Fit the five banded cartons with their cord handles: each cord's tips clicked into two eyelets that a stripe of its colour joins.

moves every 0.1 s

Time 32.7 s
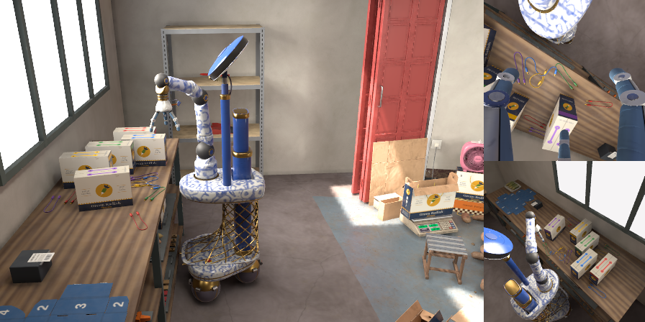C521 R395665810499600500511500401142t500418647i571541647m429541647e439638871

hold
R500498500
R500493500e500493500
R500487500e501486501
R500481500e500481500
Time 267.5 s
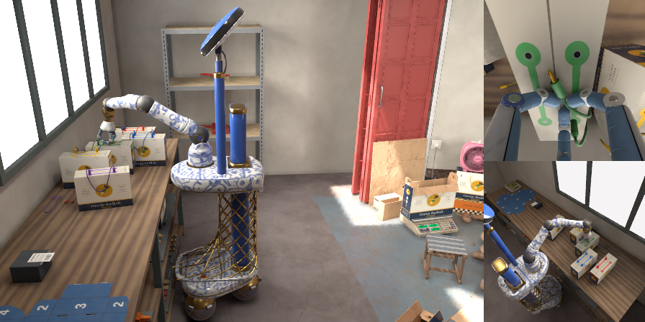C521 R294710874485599500453492412012t500486632i512506632m488507633e369637827

Ri496498501m505498500
Rt500504500i496498500m505497499
Rt500505500i495497500m505497499
Rt500505499i499499499m506497498
Rt500502498i497498498m504498497
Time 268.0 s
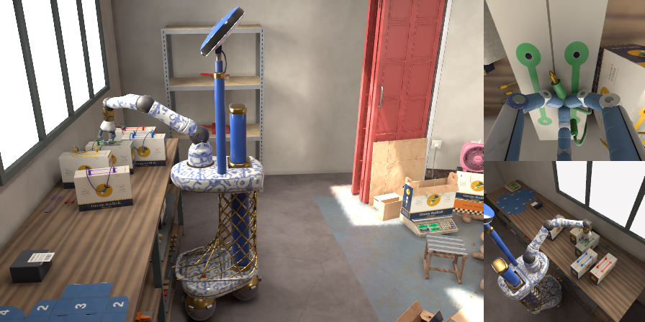C521 R294710874485599500453492412004t500490634i509505634m491505635e369637827

Rt500505496i493496495m507496494
Rt500506495i490495493m509494492
R500500500t500507496i490495494m510494493
R500496500
R500493500
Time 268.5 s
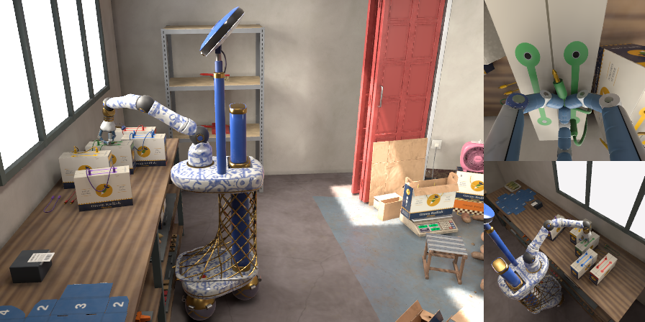C521 R294710874485599499453492412003t500490633i508505633m492505634e369637827

R500491500i492495494m509494493
R500490501t500504497i494496496m507496495
R500486501t500503498i495497497m506496496
R500481500
R500479500t500504498e502497500
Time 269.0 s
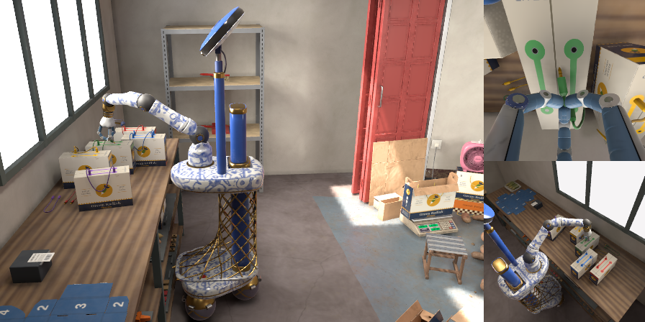C521 R294703874485599500453492412003t500490633i508505633m492505634e370635828

R500481500e503497501
R500486500e502498501
R501491500e501499501
R500496500
R500499500
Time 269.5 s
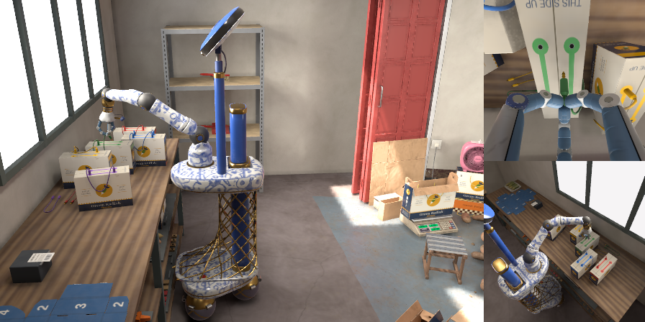C521 R294696874485599500453492412003t500490633i508505634m492505634e371634828

hold
hold
hold
hold
R503497500500502501500
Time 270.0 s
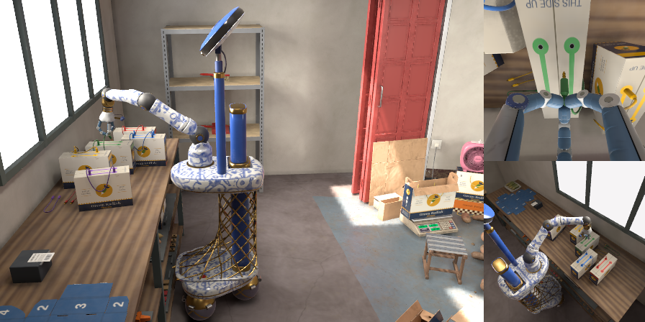C521 R294696874485599500453492412003t500490633i508505634m492505634e371634828

R507495499500505502500
R512493498501510503500
R516492498501513503500
R519492499501514504500
R518494499501514504500
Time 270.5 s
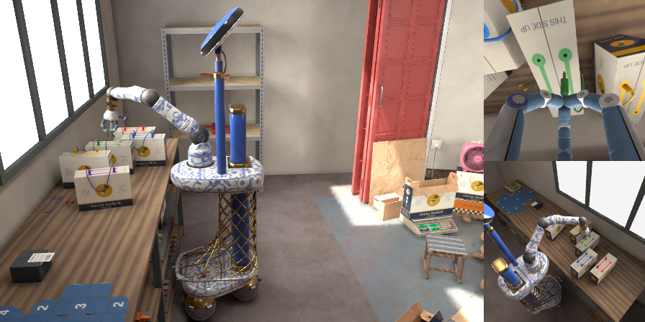C521 R301693874479598504438490422003t500490633i508505634m492505634e378626821

R514497499500512503500
R510499499500508501500
hold
R501500500500501500500
hold
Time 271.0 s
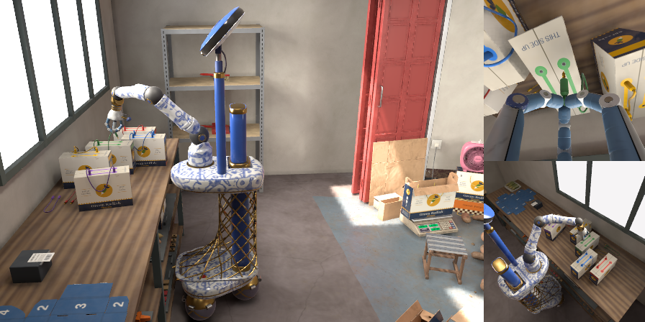C521 R305692873476597507429488431003t500490633i508505634m492505634e383623817

R500500500
hold
hold
R500504500
R500509500
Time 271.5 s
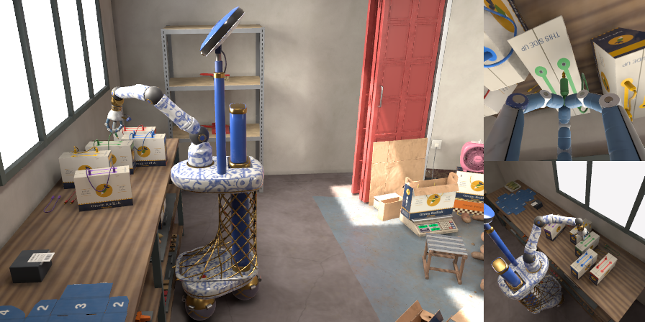C521 R305692873476597507429488431003t500490633i508505634m492505634e383623817

R500515500e496505496
R501517500e495505496
R499514500e496504498
R497510500
R497507501
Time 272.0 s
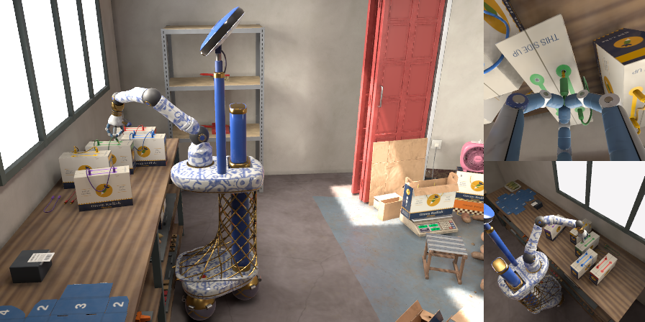C521 R305700873476597507429488431003t500490633i508505634m492505634e380626816

R498504501
R501501500
R504500499
R507500499
R509500499
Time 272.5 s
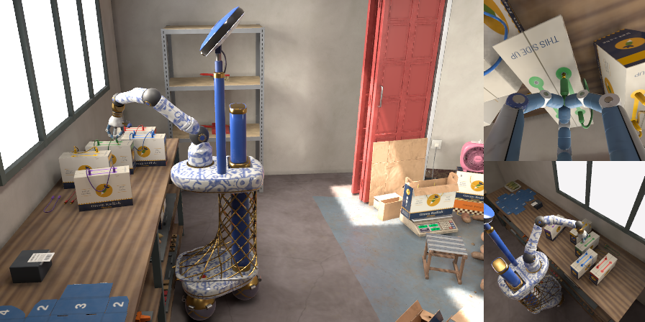C521 R306701873476597507429488431003t500490633i508505634m492505634e381625816

R508500499
R506501499
R503501499t500505497i494496496m507496495
Ri493496495m508495494
Rt500506496
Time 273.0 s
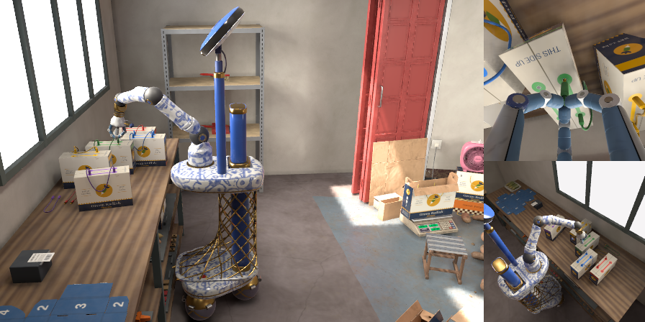C521 R308701873476597507429488431003t500490633i508505633m492505634e383623815

Ri492495494m509495493
R500501500t500508495i489494492m511493491
R500504500t500512492i484491487m516490486
R500507500t500514489i482489483m519489482
R500511500t500513490
R500514500i483490485m519490484
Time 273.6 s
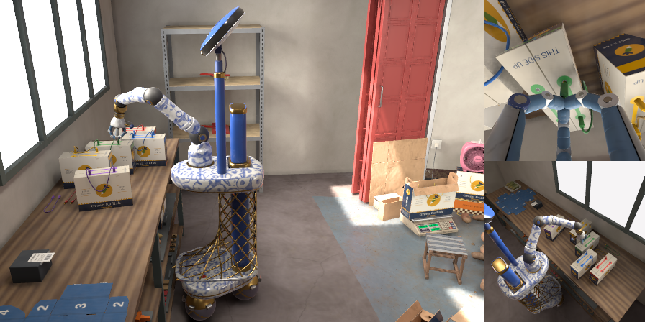C521 R308703873476597507429488431000t500493631i507503631m493503632e382624815

R501513500t500511492i483491486m518491485
R500513500
R500513500i483491488
hold
hold
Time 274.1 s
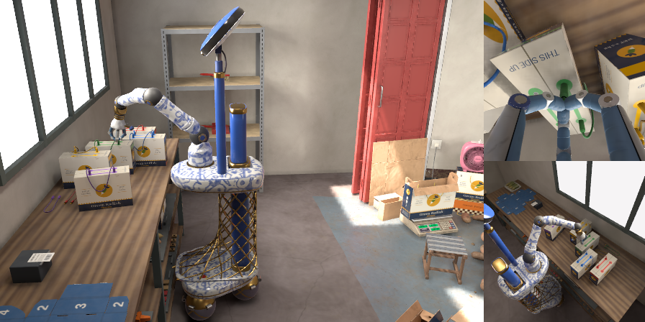C521 R308705872476597507429488431000t500494630i507503630m493502631e382624815

R500504500t500508495i485492490m515493489
R500501500t500500498i494498496m506498495e500502497
R500500500t500490502i505504501m495505500
Rt500487503i509507502m491507501
R500499501t500487503i509508503m490508502
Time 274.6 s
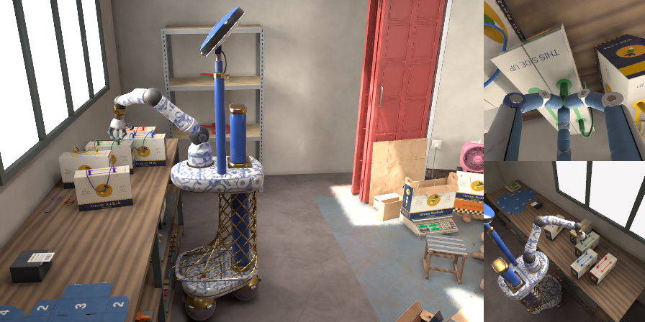C521 R308705872477597507429488431009t500486632i511506631m490506631e382625815

R500496500i507505502m493505502
R500489500t500498500i503502501m497502501
R500483500t500501499
R500477500i499499500
R500474500
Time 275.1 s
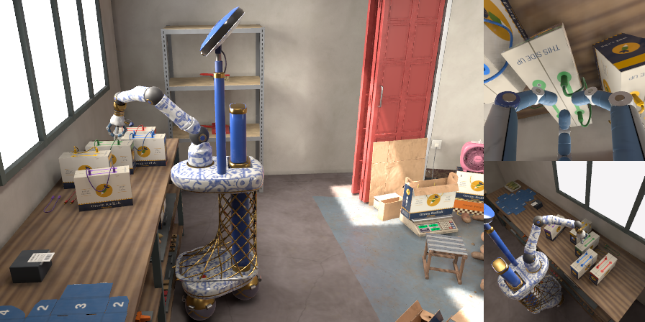C521 R308698872476597507429488431024t500480632i517510633m483510633e384623815

R501477500
R500481500e502498500
R500483500500500499500
R500484500
R500487501
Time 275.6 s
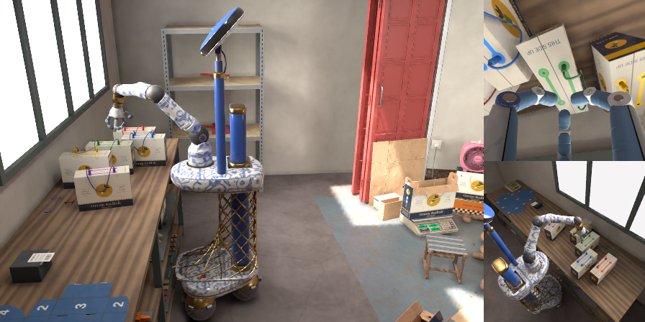C521 R308687872477597507429488431023t500481632i516509633m483510633e386621816

R500490500
hold
R500498500
hold
hold
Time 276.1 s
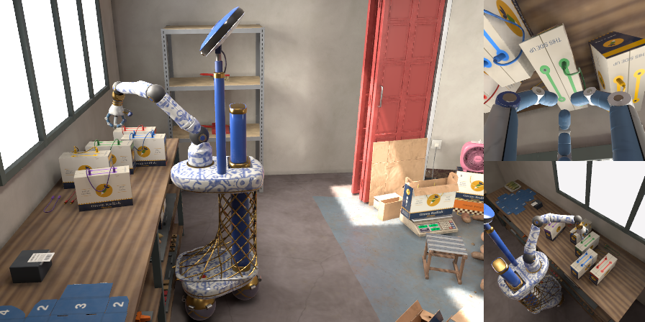C521 R308684872477597507429488431023t500481632i516509633m483510633e386620817

hold
B500507500
B500519500
B500530500
R500500497500500500500 B500537500
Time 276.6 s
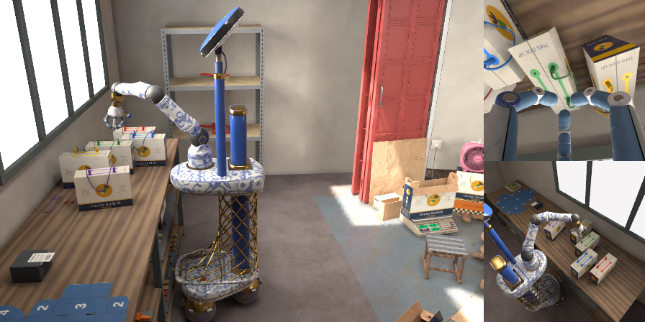C521 R309684863477597507429488431023t500481632i516509633m483510633e387620810

R500500500 B501540500
B501537500
B500529500
B500518500
hold
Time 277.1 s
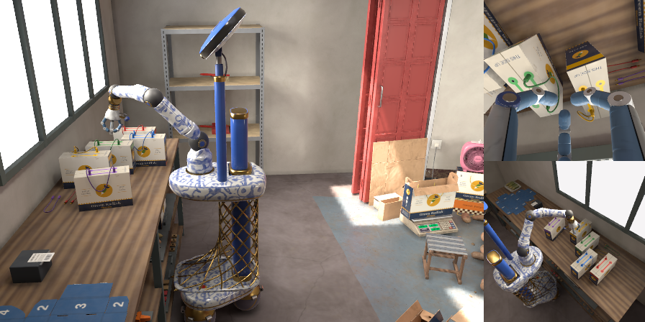C521 R310684847477597507429488431023t500481632i516509633m483510633e387620792

hold
hold
hold
hold
hold
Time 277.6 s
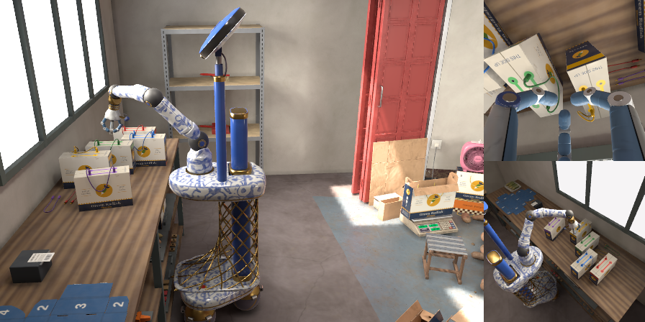C521 R310684848477597507429488431023t500481632i516509633m483510633e387620792

hold
hold
R497501496i499499499m501499499
R494504491499501499500t500502499i496498498m504498498
R489507484498501499500t500501500i499500500m501499500
R484510477498502499500t500502500i497499499m502498499
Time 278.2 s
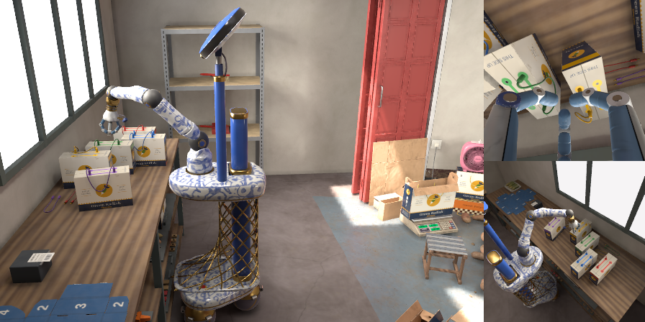C521 R307686844478597506428488432019t500482632i514508632m485509632e386622791

R478513468497503498500t500500501i501501501m499500501
R473517461496503498500
R471519459496503499500e483521490
R472519457495503500500e484522490
R472519455495503501500i501500500e486521491
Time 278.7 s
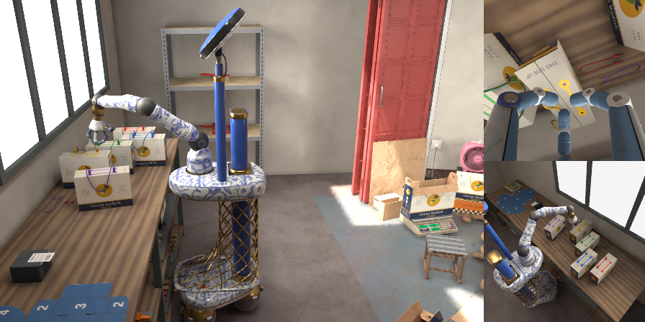C521 R293695823481598500424485437020t500482633i515509633m485509632e377632787

R472520455495504502500e487519492
R473521456494504503500e489519491
R475522458494503503500
R478527464495502502500
R481532470497502501500
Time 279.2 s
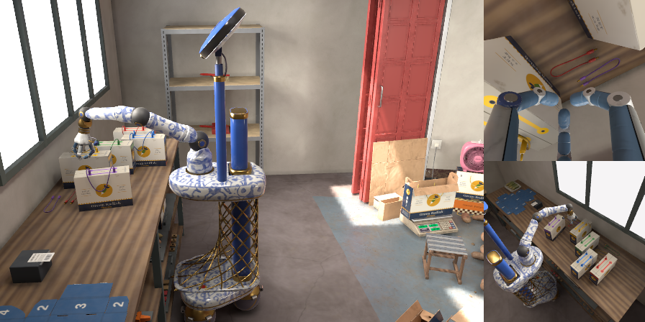C521 R278708800478597493420478444020t500482633i516509633m484509632e370644783

R484539478498502500500
R488545487498501498500
R491549494499500496500
R493549498500500495500e484538508
R495543500500500495500
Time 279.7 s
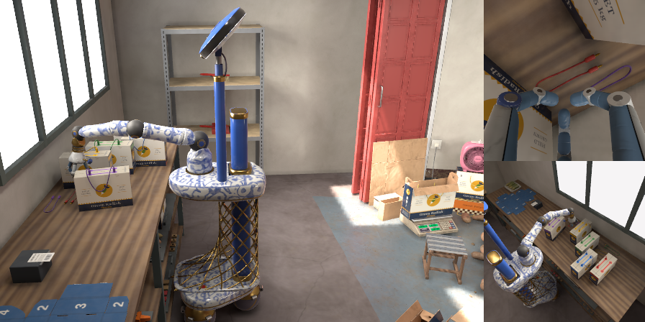C521 R272733792484598491418482446020t500482633i516509633m484509632e362662785

R497535501500500496500
R498523500500500498500
R499514500
R500507500500500500500
hold
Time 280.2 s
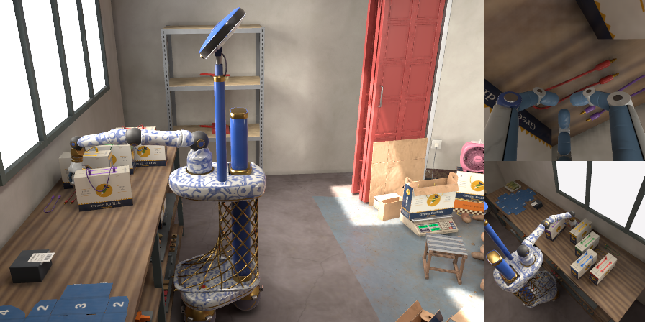C521 R271745792488599491417485446020t500482633i516509633m484509632e359671789

hold
hold
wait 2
R499499500
hold
R500499501
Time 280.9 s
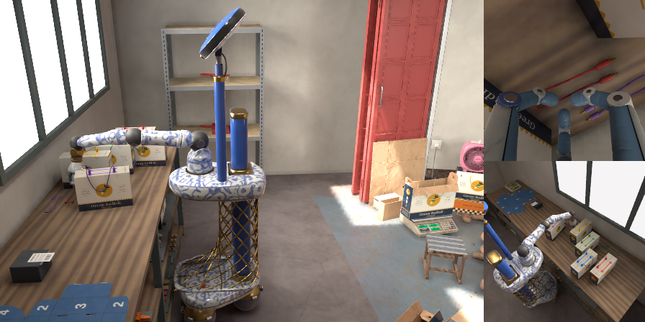C521 R271745792488599491417485446020t500482633i516509633m484509632e359672789

hold
hold
R501505500500499500500
R502511500500498499500
R502518499500497499500
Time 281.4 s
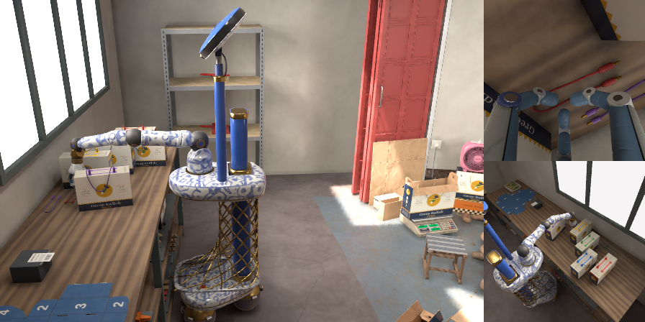C521 R272748792489599491418486444020t500482633i516509633m484509632e359672789

R502522500500496500500
R502521500500497500500
R502516499500498500500
R501511500
R501506500
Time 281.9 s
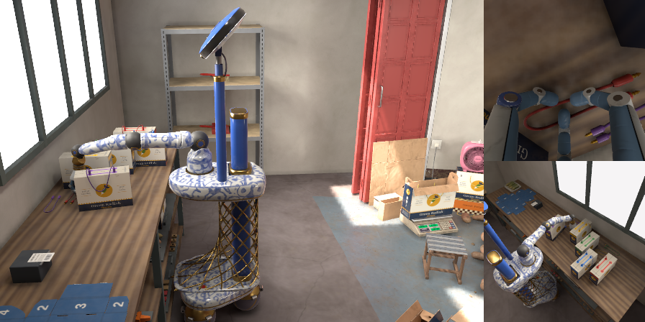C521 R273757792490599491421486440020t500482633i516509633m484509632e358677789

R500502500
hold
hold
Rt500503500i498499500m502499500
Rt500505500i496498500m504498500
R500500500t500505500
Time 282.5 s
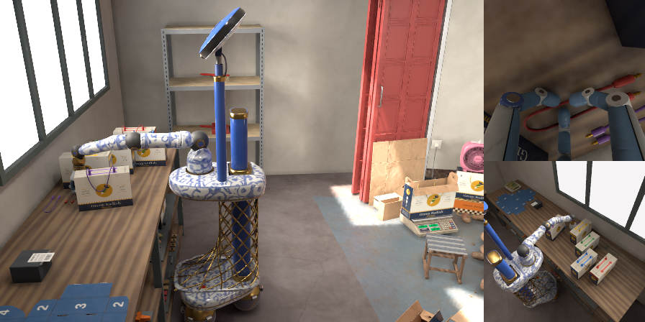C521 R272758792490599491421486441015t500485633i513508633m487508633e358677789

Rt500505500i496497500m504498500
Rt500504500i496497500m504498500
Rt500504500i496497500m504498500
Rt500505500i496498500m504498500
Rt500505500i495498500m504497500
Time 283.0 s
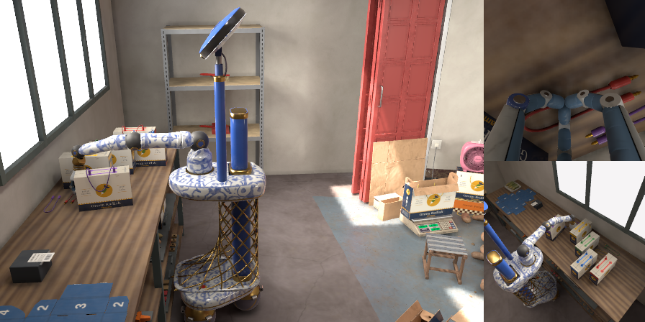C521 R272758792489599491421486441002t500492633i508505633m492505633e358677789

Rt500505500i496498500m504497500
Rt500505500i495497500m505497500
Rt500501499i495497499m501499499
Ri495496499
Rt500504497i498498498m504498497
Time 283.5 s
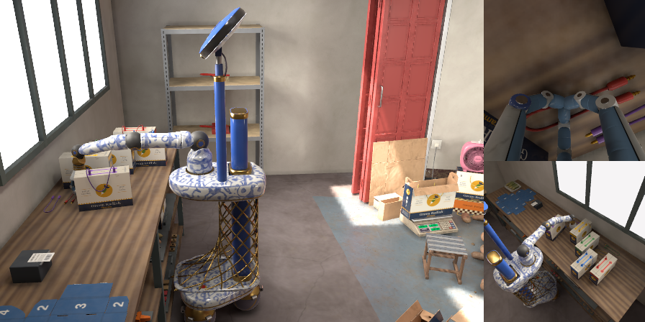C521 R272757792489599491421486441000t500492634i504503634m492504634e358677789

Rt500506497i496497496m507496496
Rt500508495i493496494m510495494
Rt500509494i492495493m510494492
hold
hold
R500502500
hold
R500502500
hold
R500503500
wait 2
Rm510494493
R500502500
R500499500
R500495500
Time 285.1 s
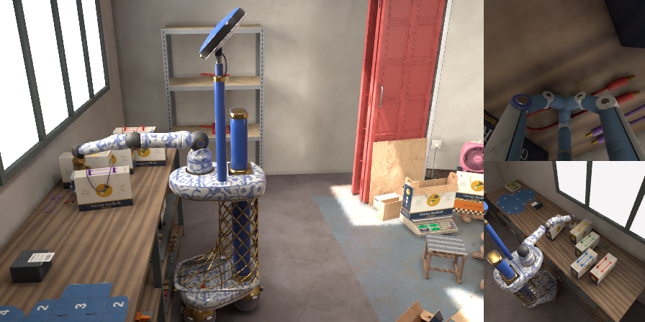C521 R272757792489599491421486441000t500494634i504504633m492505634e358677789

R500494500
R501494500
R500495500
R500496500
hold
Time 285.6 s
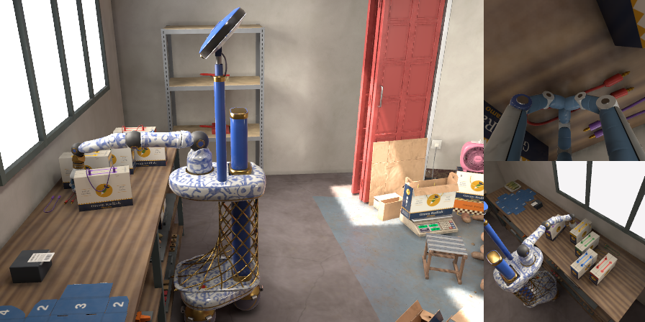C521 R272754792489599491421486441000t500494634i504504633m492505634e358675789

R500499500
hold
hold
hold
R504500501
R510499502
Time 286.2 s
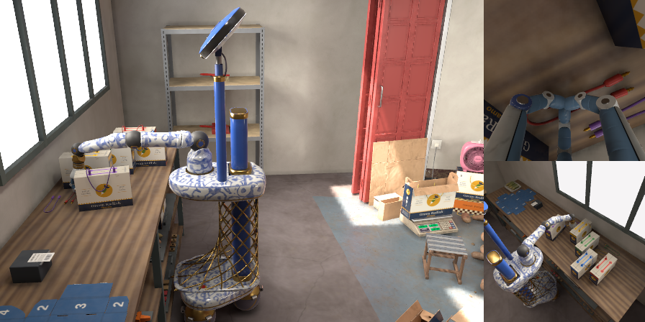C521 R273754792490599491421486441000t500494634i504504633m492505634e359674788

R517499503e509482480
R525500504e513478475
R531499506e516472476
R536499507500501500500e517470479
R538500508e517472483
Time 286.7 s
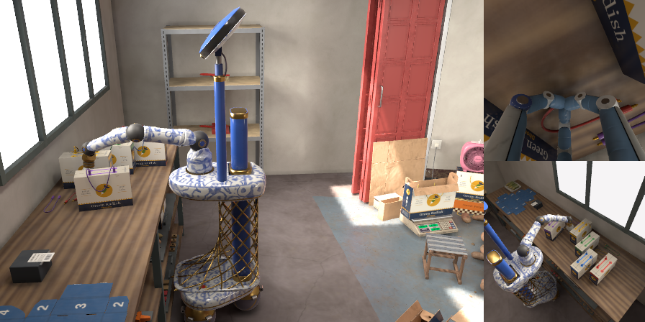C521 R287754795489599490421485441000t500494634i504504633m492505634e366661776

R538500507e516476486
R538499508
R537499509
R536500510
R535500512e511482498
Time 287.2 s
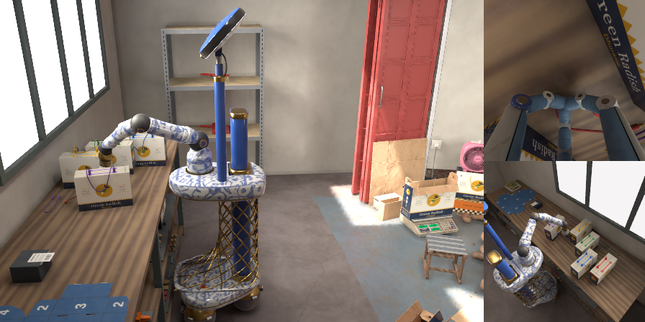C521 R308754800488599491420485441000t500494634i504504633m492505634e374647772

R534500516e509484501
R532500519e508484505
R531500520500500500500e506485508
R532500520e506485509
R532500520e505486510
